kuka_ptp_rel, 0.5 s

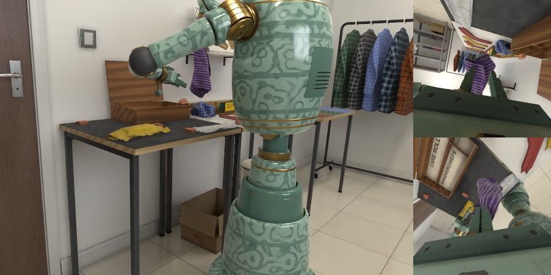R joints 104 26 -76 85 146 -122 -36, 498 -88 1176, -3 20 -98, -64 -76 -14, 2. L joints 54 49 -63 101 138 -51 -56, 461 74 1002, 5 -93 -35, 100 5 0, 32. Torso joints 358. Base. Camera -597 1108 1094, 64 -74 -22, -75 -66 4

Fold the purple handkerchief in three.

R: PTP_REL {A1 -1.46, A2 -3.16, A3 1.83, A4 -5.45, A5 2.74, A6 -6.12, A7 -12.77}
R: GRIP(2.9)
L: PTP_REL {A1 -1.32, A2 0.37, A3 0.93, A4 0.69, A5 0.28, A6 1.34, A7 -1.12}
